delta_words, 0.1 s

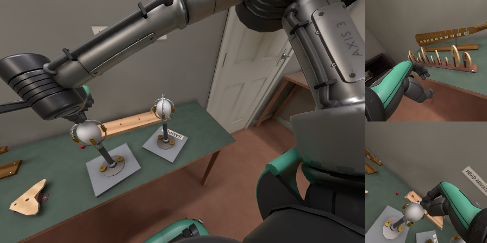R -277 248 250, -16 97 20, -61 -26 75, 0, tips 14 46 122, 23 48 125, 5 52 125, -10 40 61, -21 39 55. L -619 445 -142, -15 92 37, 92 27 -29, 35, tips 15 -22 124, 24 -72 125, 6 -72 126, -10 -40 66, -22 -39 60. Base. Head -27 38. Camera 548, 4 69 72, 100 -5 0

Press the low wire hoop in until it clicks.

R down 10 away 1 tipright 1t507533479i495482490m500481488r500500498l500500498 L left 1 down 1 away 1 tipaway 0 close 1t500500500i500500500r500500500l501500499 B500500500
